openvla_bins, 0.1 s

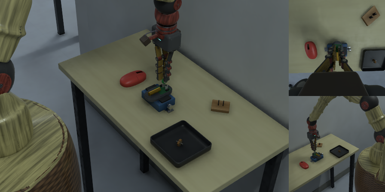R 69 -70 1597, 0 77 64, 59 52 -62, 6. Camera 1063, 0 -77 -64

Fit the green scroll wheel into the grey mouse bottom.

128 129 129 128 128 128 0
